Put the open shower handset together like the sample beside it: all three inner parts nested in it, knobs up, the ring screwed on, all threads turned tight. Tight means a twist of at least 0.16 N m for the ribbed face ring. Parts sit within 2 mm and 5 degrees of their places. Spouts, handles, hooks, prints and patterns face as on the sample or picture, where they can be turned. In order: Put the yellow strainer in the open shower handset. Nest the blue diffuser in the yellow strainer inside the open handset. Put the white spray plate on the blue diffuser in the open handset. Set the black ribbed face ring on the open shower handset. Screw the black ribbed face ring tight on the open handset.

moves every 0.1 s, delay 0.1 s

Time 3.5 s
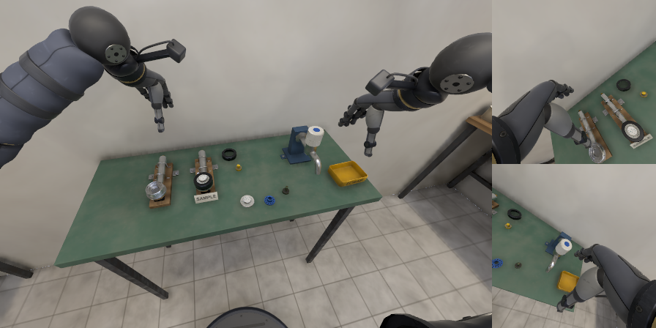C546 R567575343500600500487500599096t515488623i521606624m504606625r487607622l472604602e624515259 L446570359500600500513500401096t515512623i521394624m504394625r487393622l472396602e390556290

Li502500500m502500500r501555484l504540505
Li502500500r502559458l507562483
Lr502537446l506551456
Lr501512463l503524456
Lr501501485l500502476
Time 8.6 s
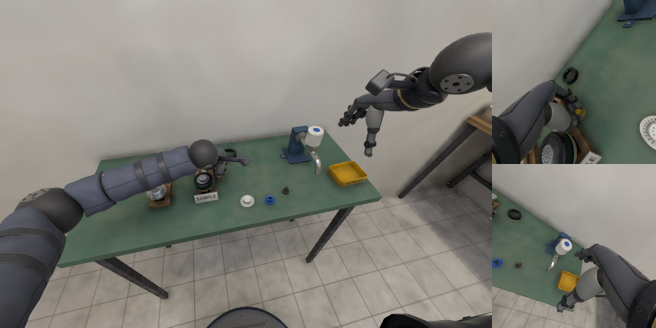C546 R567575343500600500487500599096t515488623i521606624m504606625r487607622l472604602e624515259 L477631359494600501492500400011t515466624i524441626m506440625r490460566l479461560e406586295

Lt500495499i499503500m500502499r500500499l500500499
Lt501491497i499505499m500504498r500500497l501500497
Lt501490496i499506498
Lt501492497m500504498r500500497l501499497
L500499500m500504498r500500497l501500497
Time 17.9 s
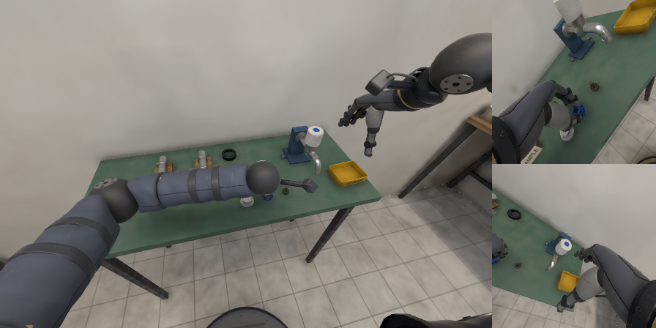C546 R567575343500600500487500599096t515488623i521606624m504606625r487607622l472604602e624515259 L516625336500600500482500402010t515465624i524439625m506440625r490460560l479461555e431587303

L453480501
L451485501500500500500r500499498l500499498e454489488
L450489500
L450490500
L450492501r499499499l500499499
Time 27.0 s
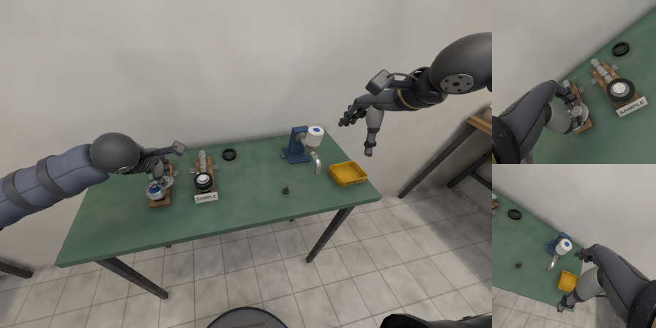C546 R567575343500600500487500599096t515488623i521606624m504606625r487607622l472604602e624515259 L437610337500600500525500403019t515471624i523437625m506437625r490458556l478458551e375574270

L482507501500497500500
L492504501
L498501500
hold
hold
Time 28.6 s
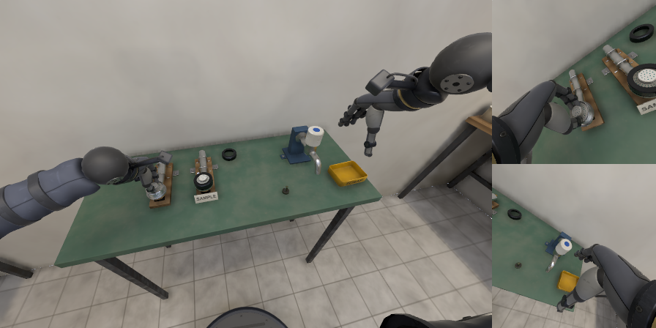C546 R567575343500600500487500599096t515488623i521606624m504606625r487607622l472604602e624515259 L429618338500600500531500405019t515471624i524437625m506437625r490457556l478458551e372577264

Lt500502500i500498500m500498500
Lt500503500i500496500m500496500
Lt500504500i500496500
hold
Lt500504500i500498500m500499500
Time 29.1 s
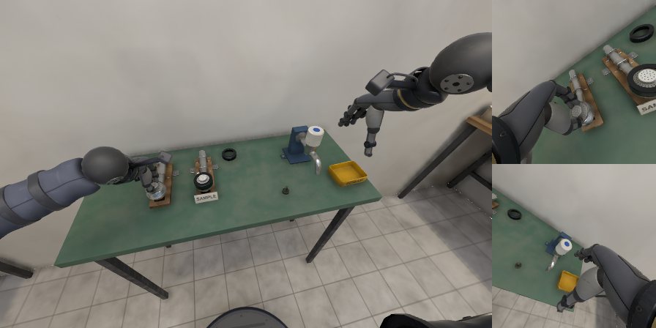C546 R567575343500600500487500599096t515488623i521606624m504606625r487607622l472604602e624515259 L429618338500600500531500405025t515473624i524434625m506433625r490457556l478458551e372577264

Lt500506500i500496500m500497500r500500501l500500501
L500494500t500507500i500495500r500503503l500502504
L501488501t500508501i500493500m500496500r500502506l500501503
L508484508t500504500i500495500m500495500r500500505l501502505
L518484517i500496500m500495500r500500503l501500503e513495525
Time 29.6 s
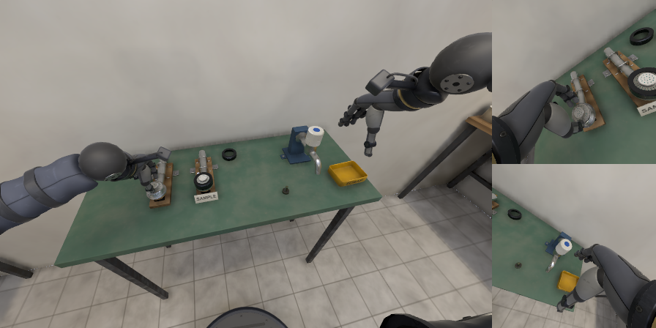C546 R567575343500600500487500599096t515488623i521606624m504606625r487607622l472604602e624515259 L429615338500600500531500405038t515481624i524427625m506429625r490459560l478460554e372576264

L528490528500501500500t500509500i500490500m500488500r500500502l500500503
L535498535t500514500i500486500m500485500r500500502l500500502
L538504538500502500500r500500502
L539506538500502500500r500500502
L538507537500502500500l501500501
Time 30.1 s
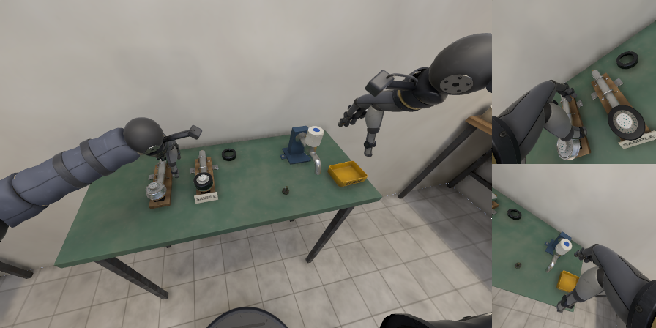C546 R567575343500600500487500599096t515488623i521606624m504606625r487607622l472604602e624515259 L446612355500600500528500404067t515494624i524412625m506412625r490459564l478460558e385577282

L538507538501502500500r500501501
L538508538501502500500r500501501e541499528
L538510538501502500500l500501501e542498525
L538510538501502500500e545499522
L537511537501502500500e547498519
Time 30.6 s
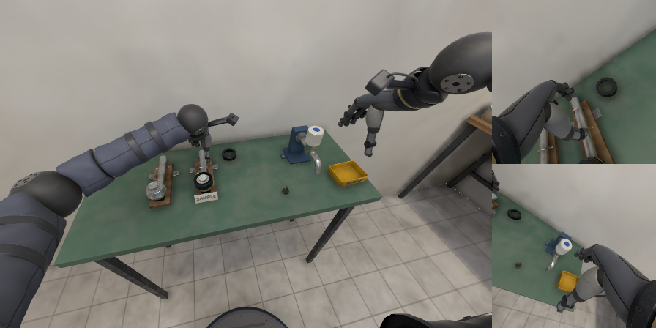C546 R567575343500600500487500599096t515488623i521606624m504606625r487607622l472604602e624515259 L467617376500600499525499403069t515496624i524411625m506411625r490460566l479461559e408577299

L533511534501502500500
L529512529
L520512520
L511510512
L503506505
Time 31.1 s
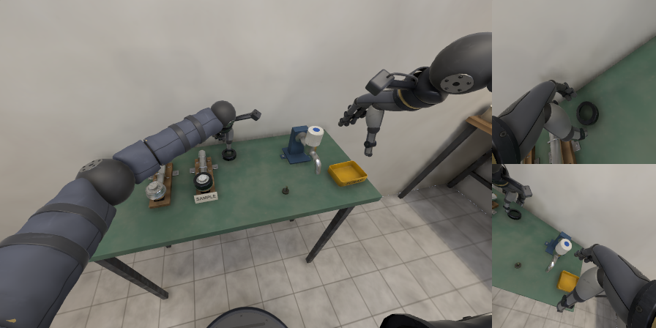C546 R567575343500600500487500599096t515488623i521606624m504606625r487607622l472604602e624515259 L482623391500600499523499403069t515496624i524411625m506411625r490460566l479461560e431577307

hold
L499500500
hold
hold
L500505500
L499511500
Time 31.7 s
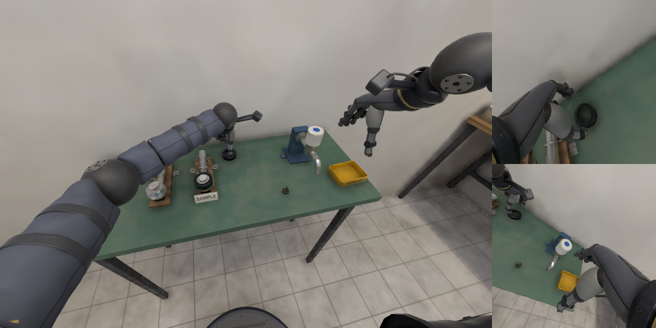C546 R567575343500600500487500599096t515488623i521606624m504606625r487607622l472604602e624515259 L483624392500600500523500403070t515496624i524411625m506411625r490460566l479461560e434577307

L499517499
L499520499t500495500i500505500m500504500
L500517500t500494500m500505500
L500511500t500494500i500505500m500505500
L500507500t500495500i500505500m500505500
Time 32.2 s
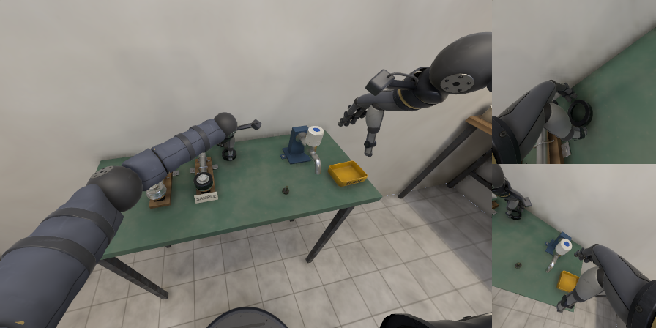C546 R567575343500600500487500599096t515488623i521606624m504606625r487607622l472604602e624515259 L482632392500600500523500403063t515492624i524415625m506414625r490460566l479461560e435581306

L499504500t500495500i500505500m500505500
Lt500501500i500505500m500505500
Lt500495500i499502500m500502500
Lt501484499i499506500m500505499r500499498l500499498
Lt502473496i499510499m500509498r500500497l501500497
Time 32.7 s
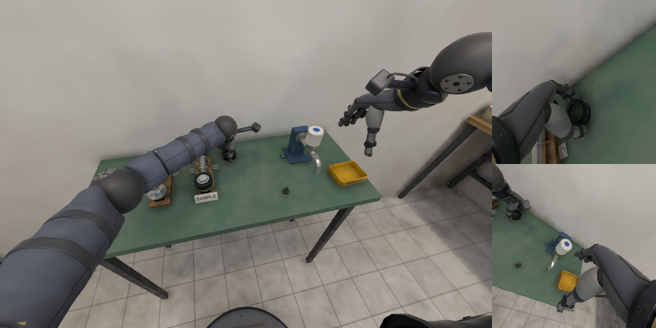C546 R567575343500600500487500599096t515488623i521606624m504606625r487607622l472604602e624515259 L482634392500600500523500403056t515491624i524420625m506420625r490460566l479461560e435582306

L500500500t502472495i499512498m500511497r500500497l501499497
L500496500t502473495i499515498m500514497r500500497l501499497
L499490499r500500497
L495483496500499500500r500500497l500500498
L490478490500496500500r500500497l500500498
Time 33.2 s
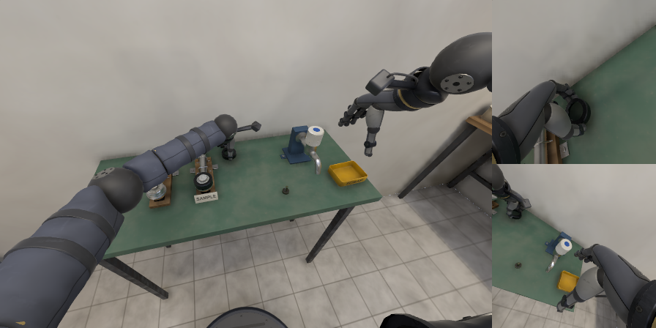C546 R567575343500600500487500599096t515488623i521606624m504606625r487607622l472604602e624515259 L482632391500600500523500403053t515487624i524420625m506419625r490460561l479460555e434581306

L483477482500492499500e475492498
L476478476500489500500i498514498r500499497l500499498
L472482473500485500500
L471485471499483500500
L470488470499482500500r500499499l500499498
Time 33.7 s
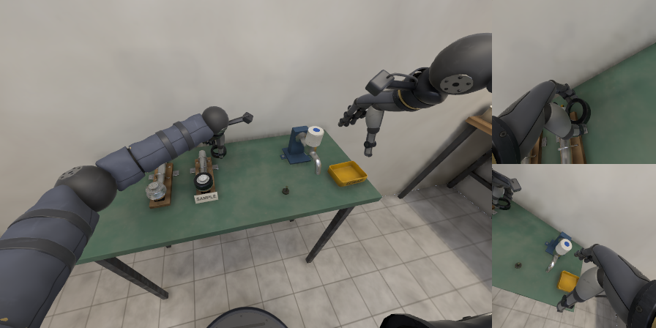C546 R567575343500600500487500599096t515488623i521606624m504606625r487607622l472604602e624515259 L472621381500600501539501408053t515487624i524420625m506420625r490459557l478459552e421579304

L469489469499481500500
L469490469499480500500e478499491
L469491469499480501500r499499499
L469492469499481501500
L469493469499481500500e477491490
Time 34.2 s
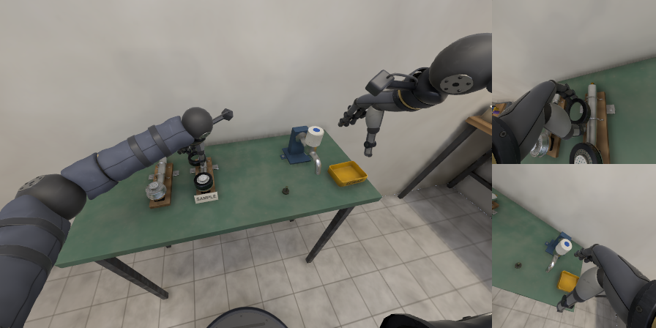C546 R567575343500600500487500599096t515488623i521606624m504606625r487607622l472604602e624515259 L456615365500600501569500427053t515487624i524420625m506420625r490458556l478458551e408579298

L469493469499481500500e474478491
L468493469499481500500e474474490
L469494469499481500500e475469489
L470495470499482500500e477467488
L473497474499484500500e481473488
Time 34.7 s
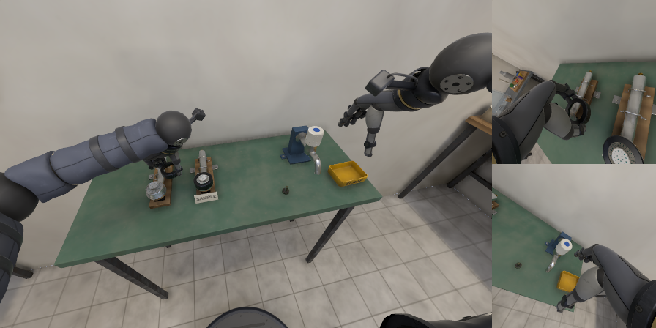C546 R567575343500600500487500599096t515488623i521606624m504606625r487607622l472604602e624515259 L439611348500600501590500456053t515487624i524420625m506420625r490458556l478458551e394569292

L478499478499487500500e484481488
L486502485499491500500e490487492
L492504492499495500500e494493495
L496503497
hold
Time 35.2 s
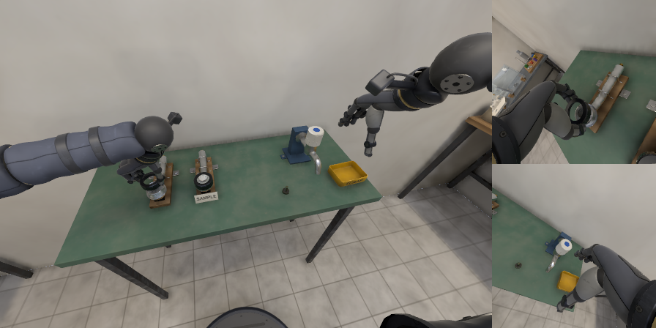C546 R567575343500600500487500599096t515488623i521606624m504606625r487607622l472604602e624515259 L429612338500600500597500475053t515487624i524420625m506420625r490458556l478458551e387560287

hold
hold
L501505500
L501511501e502499502
L501514501e502497502
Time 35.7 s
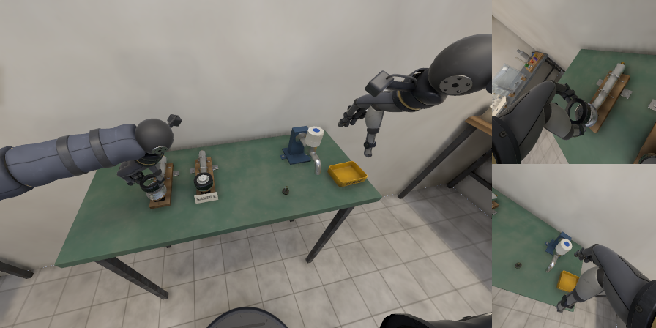C546 R567575343500600500487500599096t515488623i521606624m504606625r487607622l472604602e624515259 L429614337500600500597500475053t515487624i524420625m506420625r490458556l478458551e386560287

L501513501e502498502
L500511500e501498501
L500508500t501473495r500499500e501498501
L500504500e501497501
hold
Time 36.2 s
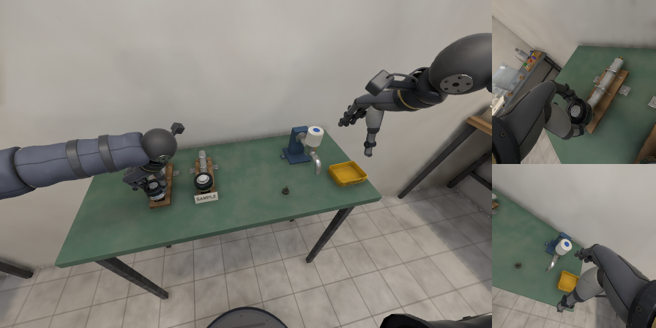C546 R567575343500600500487500599096t515488623i521606624m504606625r487607622l472604602e624515259 L429619338500600500597500475053t515487624i524420625m506419625r490457556l478458551e387559288

hold
L500501500
L500501500500502500500
Re500500500 L501501500500512500500e495488495
L501501500500525500500
L500501500500539500500e477489476
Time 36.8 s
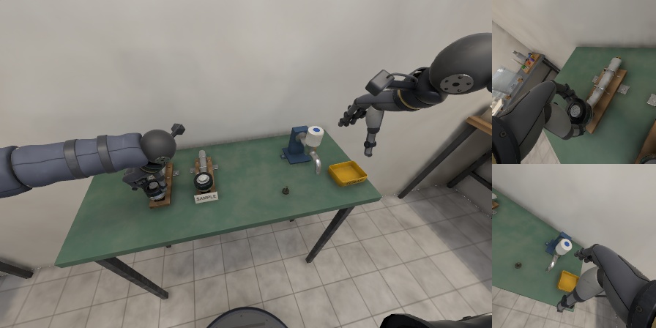C546 R567575343500600500487500599096t515488623i521606624m504606625r487607622l472604602e624515259 L429619338500600500595500468053t514487624i524420625m506419625r490457556l478458551e387556287

L500501500500549500500
L500501500501553500500
L500501499501553499500
L500501499500552499500
L500501500500550500500
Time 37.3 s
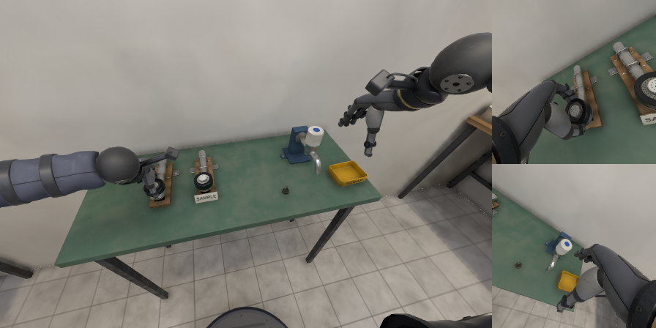C546 R567575343500600500487500599096t515488623i521606624m504606625r487607622l472604602e624515259 L429619338500600500537500407052t514487624i524420625m506419625r490457556l478458551e373554269

L500501499500545500500e489496475
L500501499501539499500
L500501500500535499500
L500500500500534500500
L500500500500533500500
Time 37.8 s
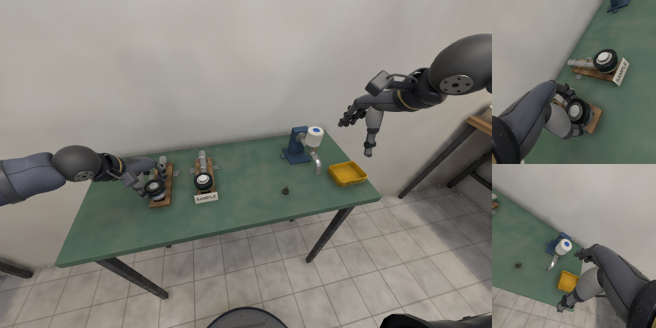C546 R567575343500600500487500599096t515488623i521606624m504606625r487607622l472604602e624515259 L429620337500600500458499409052t514487624i524420625m506419625r490457556l478458551e367553257

L500501500500533499500
L500501500500536500500e504503510
L500500500501539500500
L500500500500542500500
L500501500500546500500e515509529
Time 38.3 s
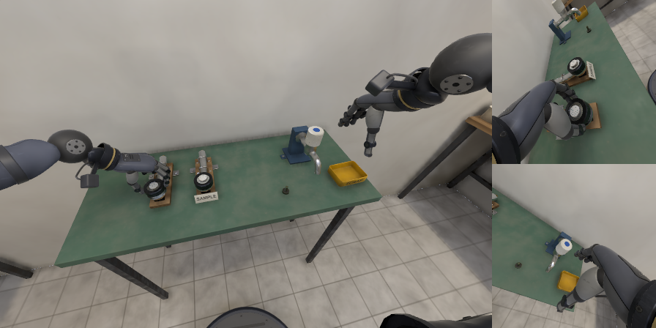C546 R567575343500600500487500599096t515488623i521606624m504606625r487607622l472604602e624515259 L429619337499600500411499454053t514487624i524420625m506420625r490457556l478458551e369555262

L500501500500551500500
L500501500500554500500e526504539
L500501500500554500500
L501501500500554500500e533501538
L501501499500554500500
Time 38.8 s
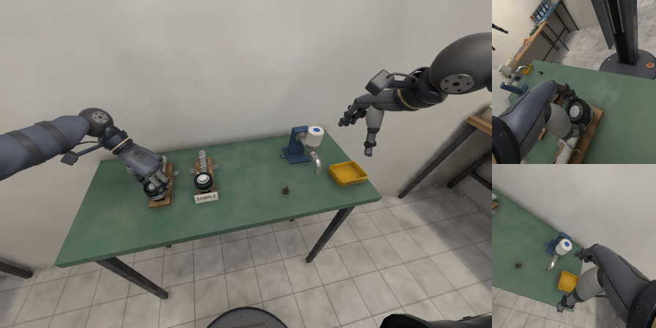C546 R567575343500600500487500599096t515488623i521606624m504606625r487607622l472604602e624515259 L429619337500600500411500545052t514487624i524420625m506420625r490457556l478458551e380558280

L500501499500554501500e532496530
L500501500500554501500
L500501500500555501500
L501501500501554501500t501477497i499510499m500510498e521485514
L500501500501545501500t500491499i500504499m500504499
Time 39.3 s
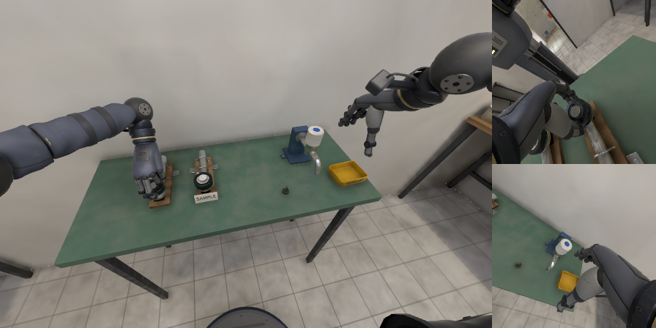C546 R567575343500600500487500599096t515488623i521606624m504606625r487607622l472604602e624515259 L428619337501600500491500600052t515488624i524420625m506420625r490457556l478458551e396557295

L500501500500534501500t499501500i500499500m500499500e509488505
L500501500500520501500t499502500i500498500m500498500
Lt498503500i500497500m500497500
Lt499503500i500497500m500496500
Lt499505500i500495500m500494500r500500503l500501501
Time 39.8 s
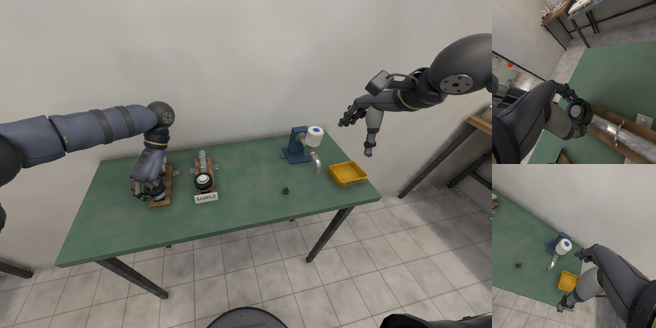C546 R567575343500600500487500599096t515488623i521606624m504606625r487607622l472604602e624515259 L428620337500600500542500591058t516491625i524418625m506418625r490457556l478458551e400552297

Lt500503500m500496500r500501504l501502505
Lt500501500r500504505l500502504
L500500500500495500500r500502505l501501506
L500500500500483500500r500499504
L500500500500469500500r500499503l501500504
